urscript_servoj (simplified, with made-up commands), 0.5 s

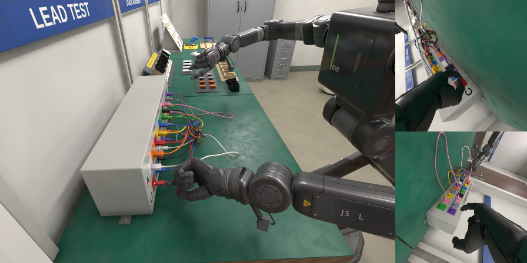R joints 72 75 -75 113 83 -11 -80, 568 -260 151, 94 -1 -34, 1 100 0, 39, tips 15 21 124, 29 110 121, 6 40 64, -10 37 59, -22 37 55. L joints 56 64 -64 96 56 -11 -75, 632 323 60, 95 20 -25, -15 96 22, 0, tips 33 -78 95, 30 -110 120, 5 -40 64, -10 -38 58, -22 -38 54. Torso joints 222. Base. Camera 572 622 431, -2 -83 -56, -100 4 -2
right: servoj([1.2598, 1.3021, -1.3008, 1.9727, 1.4532, -0.1926, -1.3949])
right: rq_move(152)
right: set_thumb([0.015, 0.021, 0.124])
right: set_index([0.029, 0.110, 0.121])
right: set_middle([0.006, 0.040, 0.064])
right: set_ring([-0.010, 0.037, 0.059])
right: set_little([-0.022, 0.037, 0.055])
left: servoj([0.9706, 1.1177, -1.1129, 1.6729, 0.9842, -0.1843, -1.3161])
left: rq_move(255)
left: set_thumb([0.033, -0.078, 0.095])
left: set_index([0.030, -0.110, 0.120])
left: set_middle([0.005, -0.040, 0.064])
left: set_ring([-0.010, -0.038, 0.058])
left: set_little([-0.022, -0.038, 0.054])
set_torso([0.222])
set_base([0.000, 0.000, 0.0000])

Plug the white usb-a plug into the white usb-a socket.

right: servoj([1.2603, 1.3013, -1.3013, 1.9707, 1.4588, -0.1927, -1.4003])
right: set_thumb([0.015, 0.022, 0.124])
right: set_middle([0.005, 0.041, 0.064])
right: set_ring([-0.010, 0.038, 0.059])
right: set_little([-0.021, 0.037, 0.055])
left: servoj([0.9683, 1.1049, -1.0972, 1.6578, 0.9677, -0.1898, -1.3064])
left: set_thumb([0.033, -0.078, 0.094])
left: set_index([0.027, -0.112, 0.120])
left: set_middle([0.005, -0.040, 0.063])
left: set_ring([-0.010, -0.037, 0.058])
set_base([0.000, 0.000, 0.0001])
